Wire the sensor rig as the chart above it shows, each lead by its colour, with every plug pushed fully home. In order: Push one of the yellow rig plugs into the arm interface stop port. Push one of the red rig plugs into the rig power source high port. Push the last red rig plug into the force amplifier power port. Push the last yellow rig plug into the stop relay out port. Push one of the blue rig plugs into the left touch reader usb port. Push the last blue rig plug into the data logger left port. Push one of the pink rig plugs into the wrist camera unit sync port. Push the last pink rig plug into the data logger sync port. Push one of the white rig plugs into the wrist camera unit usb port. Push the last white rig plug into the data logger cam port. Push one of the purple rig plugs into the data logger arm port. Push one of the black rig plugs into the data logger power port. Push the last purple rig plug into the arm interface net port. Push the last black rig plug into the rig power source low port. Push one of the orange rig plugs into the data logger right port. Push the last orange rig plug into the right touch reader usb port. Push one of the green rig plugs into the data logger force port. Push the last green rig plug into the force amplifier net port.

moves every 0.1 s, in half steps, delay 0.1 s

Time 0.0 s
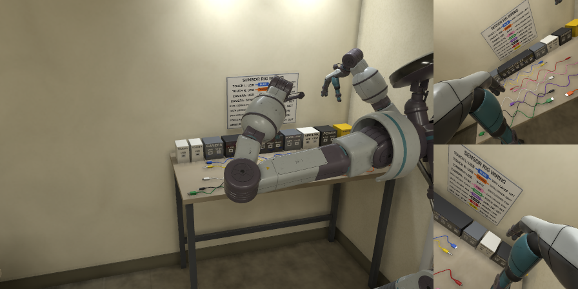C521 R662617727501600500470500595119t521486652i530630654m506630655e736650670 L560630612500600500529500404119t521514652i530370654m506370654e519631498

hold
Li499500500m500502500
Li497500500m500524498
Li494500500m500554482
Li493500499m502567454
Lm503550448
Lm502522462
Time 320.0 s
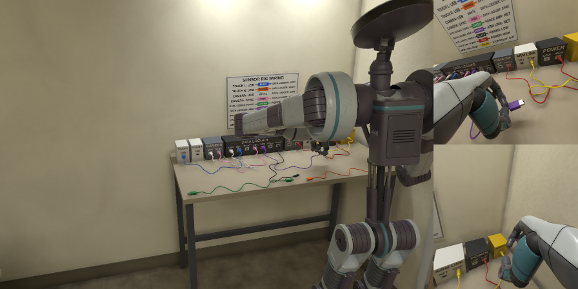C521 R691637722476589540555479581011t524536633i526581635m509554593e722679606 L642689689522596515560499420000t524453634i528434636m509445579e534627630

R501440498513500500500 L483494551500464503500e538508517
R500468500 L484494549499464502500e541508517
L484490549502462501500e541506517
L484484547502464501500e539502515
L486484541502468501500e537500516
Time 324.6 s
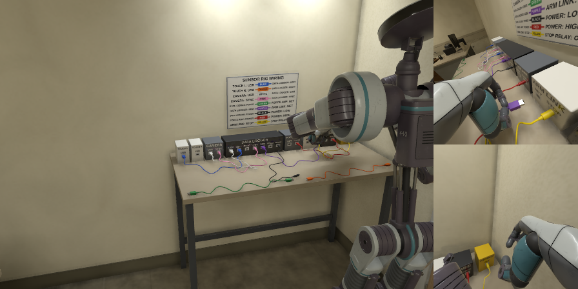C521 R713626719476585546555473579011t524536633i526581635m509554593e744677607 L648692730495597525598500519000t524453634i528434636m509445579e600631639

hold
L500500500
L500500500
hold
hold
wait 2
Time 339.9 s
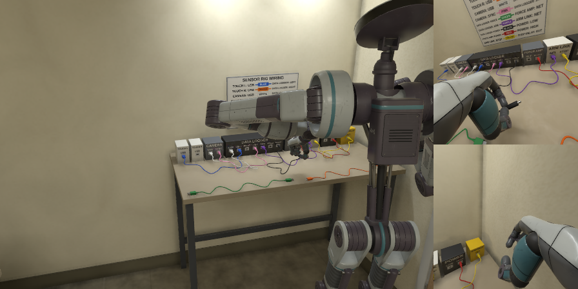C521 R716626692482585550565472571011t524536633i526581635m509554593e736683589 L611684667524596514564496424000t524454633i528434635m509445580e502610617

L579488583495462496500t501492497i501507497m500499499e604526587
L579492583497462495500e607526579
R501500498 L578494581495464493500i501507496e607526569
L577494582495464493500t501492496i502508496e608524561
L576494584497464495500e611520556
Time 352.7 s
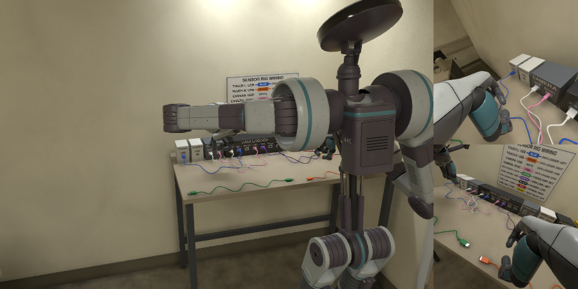C521 R631680651476597491464500593011t524536633i526581635m509554593e714688555 L507679681502597526600500493004t524460633i526424635m509446592e461602579

R496572499
R497562497
R497548497
R498526499
hold
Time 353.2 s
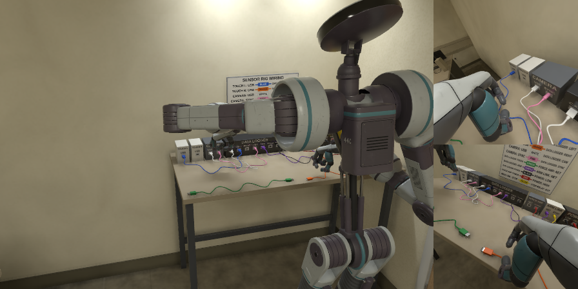C521 R630696651476597491464500593011t524536633i526581635m509554593e713689546 L507679680502597526600499493004t524460633i526424635m509446592e461602579

hold
R500500500
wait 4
R486510498500498500500
R471524496500496500500
R464536496500496500500
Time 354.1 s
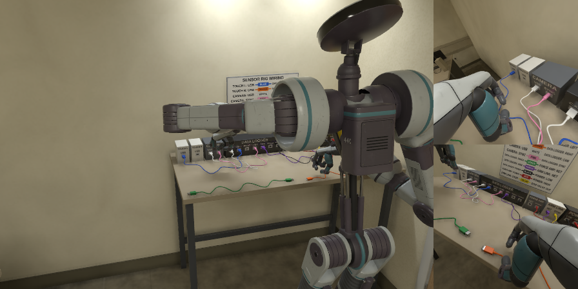C521 R629698651476597491464500593011t524536633i526581635m509554593e713690545 L507679681502597526600500493004t524460633i526424635m509446592e461602579

R469540497
R481536497500498500500
R494528498
R500514500
hold
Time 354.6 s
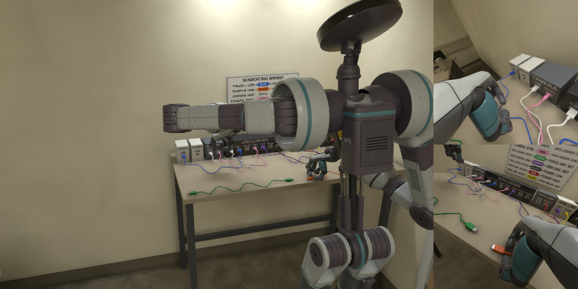C521 R623707650477597490462500592011t524536633i526581635m509554593e709691543 L507679681502597526600499493004t524460633i526424635m509446592e461602579

R500502500
hold
Rt500502500i500499500
R502500501t500505500i501495500
hold
R502498501i501495500
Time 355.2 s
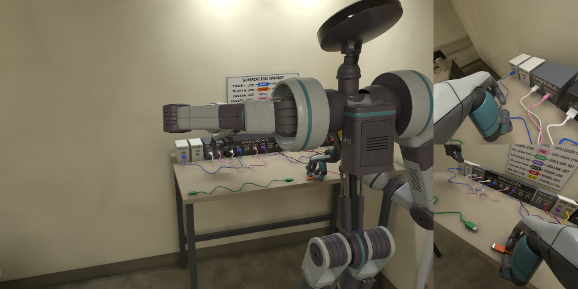C521 R623708650476597490462500592007t524539633i526578635m509554593e709691543 L507679680502597526600499493004t524460633i526424635m509446592e461602579

Rt500502500i500495500
hold
Rt500502500i500495500
Rt500503500i501495500
Rt500503500i501495500
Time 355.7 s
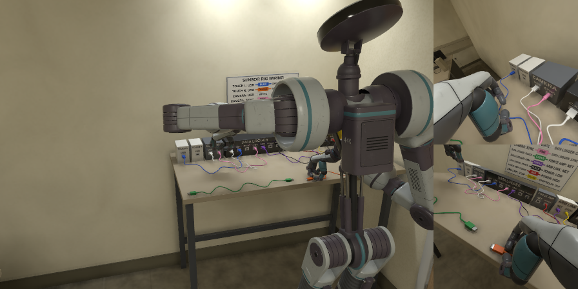C521 R623707650476597490462500592000t524543633i527571635m509554593e709691543 L507679681502597526600500493004t524460633i526424635m509446592e461602579

Rt500504500i501495500
Rt500504500
Rt500504500
Rt500501499i500499499
Rt500503497i500496497m500500497
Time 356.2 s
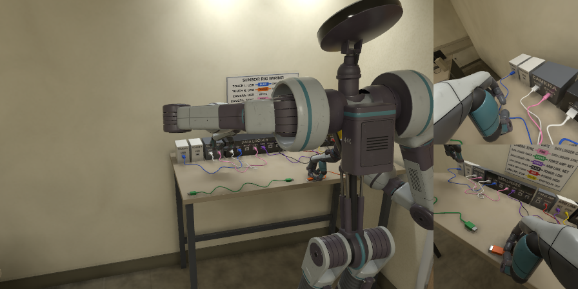C521 R623707650476597490462500592000t524546634i528567636m509554593e709691543 L507679681502597526600500493004t524460633i526424635m509446592e461602579

Rt501506496i501493496m500499496
hold
Rt501507497i501493497m500500496
Rm500500496
Rm500500496
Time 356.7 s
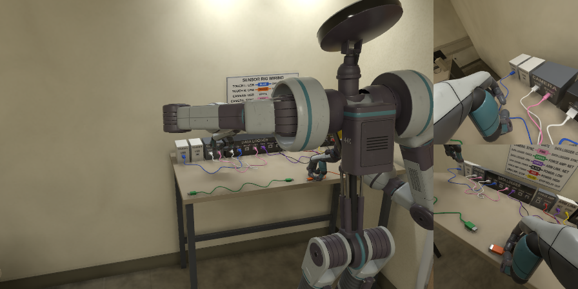C521 R623707650476597490462500592000t524546633i528566635m509554587e709691543 L507679681502597526600500493004t524460633i526424635m509446592e461602579

Rm500500496
R500498500 L497498500
R497482503m500500496 L484486497
R492464506500502500500 L467470493
R483442514500510500500m500501497e465512528 L450454491
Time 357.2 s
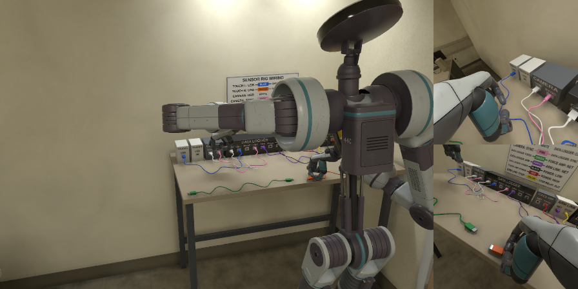C521 R623705651476597490462500592000t524546633i528566635m509554582e709691543 L505677680502597526600500493004t524460633i526424635m509446592e460601579

R472432521500520500500e442520537 L441448489
R457424532500528500500 L432442487
R448428539498534499500 L428442486e468466451
R444446544498536499500 L434440488e473464455
R442468543501538498500 L441446489e477470459
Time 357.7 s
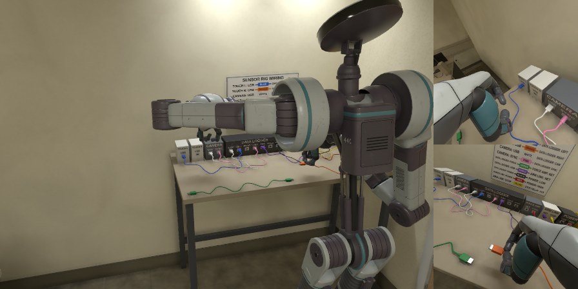C521 R614688658474596495483500599000t524546633i528566636m509555579e694696554 L489663677502597526600500493004t524460633i526424635m509446592e453594568

R442486543501538498500e436502553 L451458489
R442490545501538498500e452494562 L460464492
R444492547501538498500e461486570 L477476496
R442496545501538498500e466482573
R444496544501538498500e474476583
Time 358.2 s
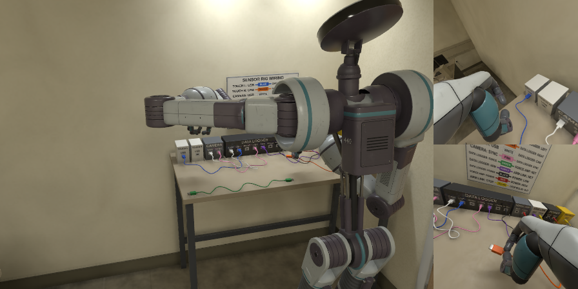C521 R599684669474596504517500599000t524546633i528566636m509555579e676696569 L479653675502597526600499493004t524460633i526424635m509446592e448589560

R444496544500538500500e472470587
R444496544500538500500e467466588
R444496544500538500500e446470572
R444502544500538500500e421478548
R441504544500536500500
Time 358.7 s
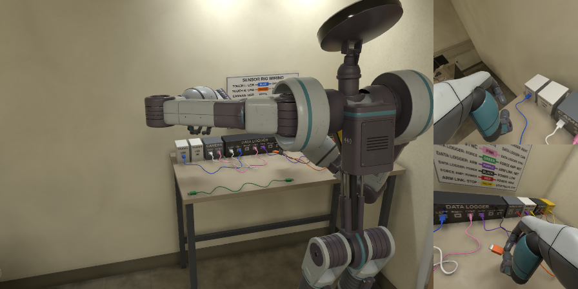C521 R585683681477596513550501587000t524546633i528566636m509555579e667689590 L479654675502597526600500493004t524460633i526424635m509446592e448589560

R441504544501536498500
R442506543501538498500
R442506543501538498500
R442506543501538498500e417460542
R442506545500538500500e435446560
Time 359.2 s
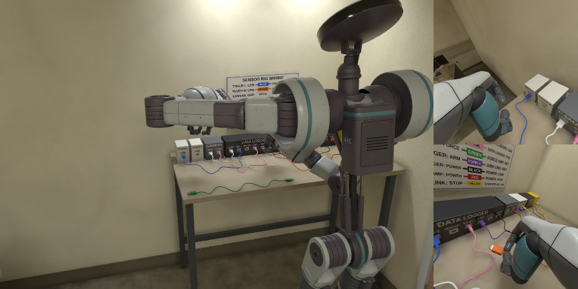C521 R570684693483597519576500566000t524546633i528566636m509555579e642683597 L479654675502597526600500493004t524460633i526424635m509446592e448589560

R444510547500538500500e444436568
R445512545500536500500e444430565
R448518542500534500500e442430558
R453520536500532500500e443434548
R457522532499528502500e445440537
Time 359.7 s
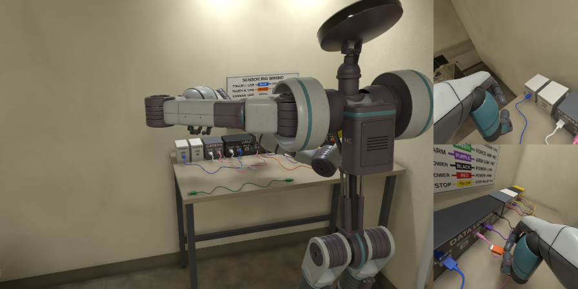C521 R556688705491597524593500538000t524546633i528566636m509555579e626667613 L479654675502597526600500493004t524460633i526424635m509446592e448589560

R468518525499522502500e457448529
R476514519502516501500e469456524
R488506511502508501500i501493496m500501499e487474515
hold
hold
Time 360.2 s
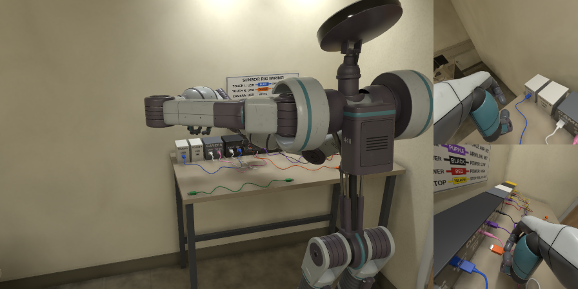C521 R549692710494597525597500523000t524546633i528566636m509556579e615654620 L479654675502597526600500493004t524460633i526424635m509446592e448589560

hold
R500500500
hold
R500502500
hold
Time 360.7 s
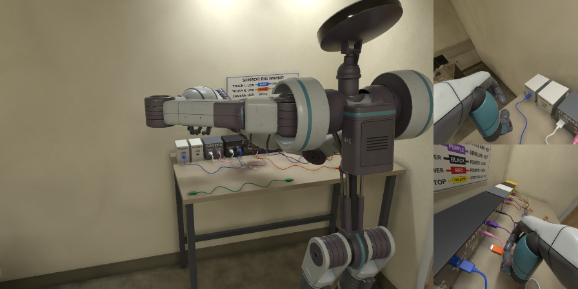C521 R549692710494597525597500524000t524546633i528566636m509556579e616654620 L479654675502597526600500493004t524460633i526424635m509446592e448589560

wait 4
R497510513500502497500e492482512
R493520526500502494500e486464522
R491524535500502494500e481452526 L499500502
R493522533498500496500e480452523
R495512527500500497500e484460518
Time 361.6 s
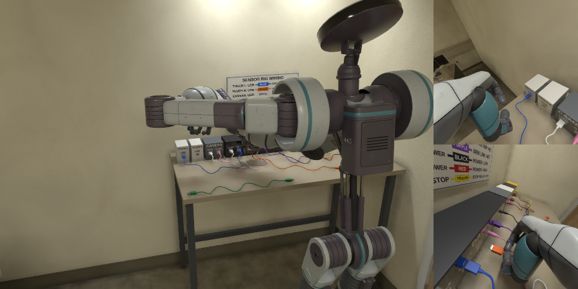C521 R548695714497597525597497523000t524546633i528566636m509556579e613648624 L479654675502597526600500493004t524460633i526424635m509446592e448589560

R496504520e488472514
hold
R500500503
hold
hold
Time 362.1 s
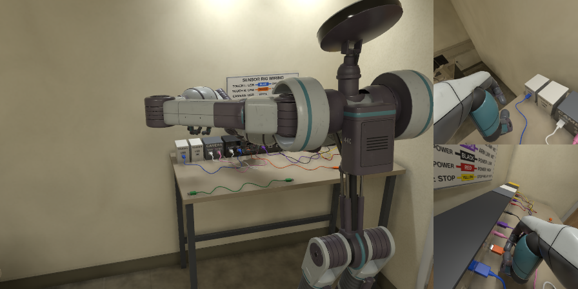C521 R547697718498597525597496523000t524546633i528566636m509556579e610642627 L479654675502597526600500493004t524460633i526424635m509446592e448589560

hold
hold
R499498502
hold
Ri502492495
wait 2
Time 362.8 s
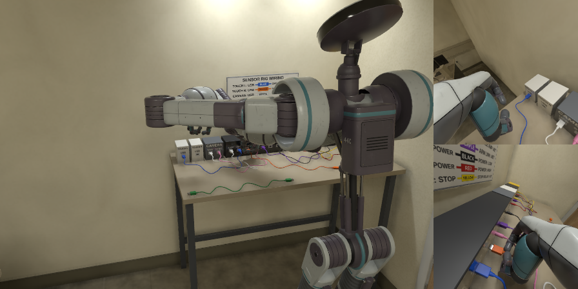C521 R547697718498597525597496523000t524546633i528566636m509556579e610642627 L479654675502597526600500493004t524460633i526424635m509446592e448589560

hold
R500500503e502490507
R499500504e502486510
R499498507e501484511
R499502504e499488507
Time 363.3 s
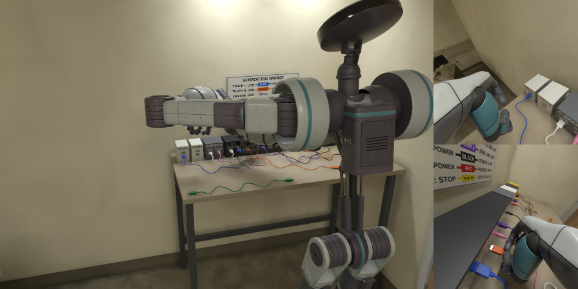C521 R547697719498597525597496523000t524546633i529566636m509556579e610640628 L479653675502597526600500493004t524460633i526424635m509446592e448589560

R499500507e499488507
hold
hold
R500500503
hold
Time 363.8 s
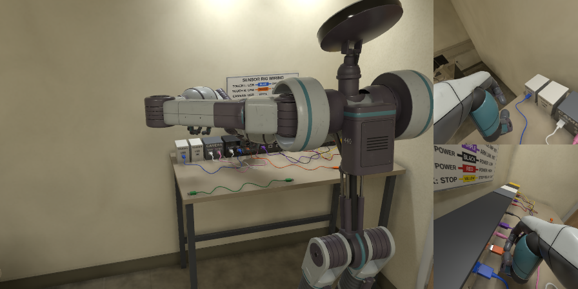C521 R546697720498597525597496523000t524546633i529566636m509556579e610638629 L479654675502597526600500493004t524460633i526424635m509446592e448589560

hold
hold
hold
hold
R497498503
R496496505e495486506
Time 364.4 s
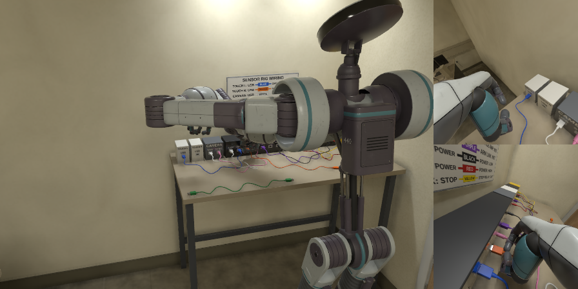C521 R546697720498597525597496523000t524546633i528566636m509556579e610638629 L479653675502597526600500493004t524460633i526424635m509446592e448589560

R496496507e495480509
R497498510e493480508
R497500513e492480506
R497502516e489480506
R496502517e489478506
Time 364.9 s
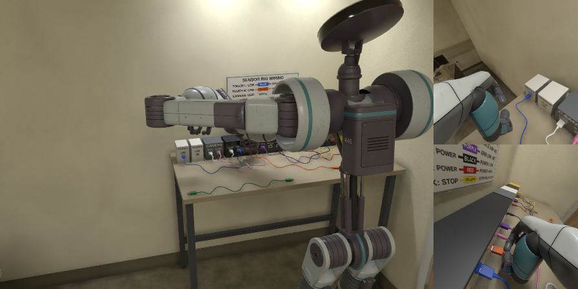C521 R546696720498597525597496523000t523546633i528566636m509556579e610635631 L479653675502597526600500493004t524460633i526424635m509446592e448589560

R497502516e488480505
R497500513e490482505
Re493484505
hold
hold
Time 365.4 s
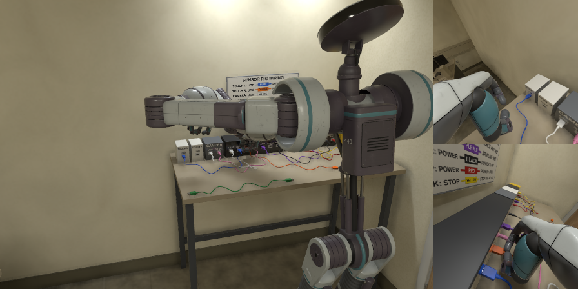C521 R545696721498597525597496523000t523546633i528566636m509556579e609632632 L479653675502597526600500493004t524460633i526424635m509446592e448589560

R498500511
Rt502505498i501494497 Lt500502500i500498500
R498500509500500500500t500502499i500498499 Lt500504500i499496500
R500502506t500499500i500501500e502492504
R500502503e506490508
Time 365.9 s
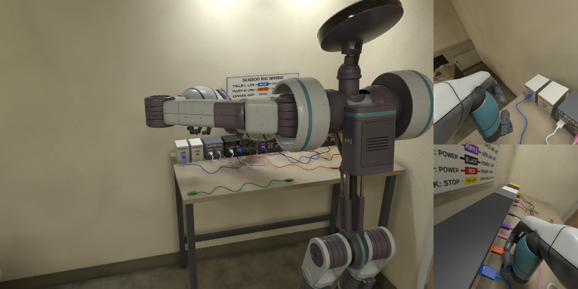C521 R545696721498597526597496523000t523546633i528566636m509556579e609632632 L479653675502597526600500493008t524462633i526422635m509446592e448589560

R502502501t500498500i500501500e506492508 Li500499500
R503502500t500498500i500502500e505492507
Rt500496500i500504500e503492505
Rt500494500i499510500m500499504
R500500500t501495500i499511500m500498508
